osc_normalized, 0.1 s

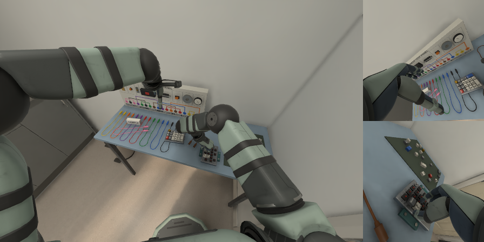R 484 -203 43, 1 1 -100, -41 -91 -1, 13, tips 12 22 105, 13 59 105, 5 36 58, -9 35 51. L 571 27 360, 0 0 -100, -100 0 0, 81, tips 13 10 103, 18 -89 104, 3 -89 105, -11 -90 102. Base. Camera 135 -10 685, 67 -9 -73, -13 -99 0

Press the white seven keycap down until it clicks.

[0.010, 0.024, 0.009, 0.046, -0.026, -0.001, 0.64, 0.000, 0.000, 0.000, 0.000, 0.000, 0.000, 0.000, 0.000, 0.000, 0.000, -0.001, 0.008, 0.000, 0.000, 0.000, 0.000, 0.000, 0.000, -1.00, 0.000, 0.000, 0.000, 0.000, 0.000, 0.000, 0.000, 0.000, 0.000, 0.000, 0.000, 0.000, 0.000, 0.000, 0.000]
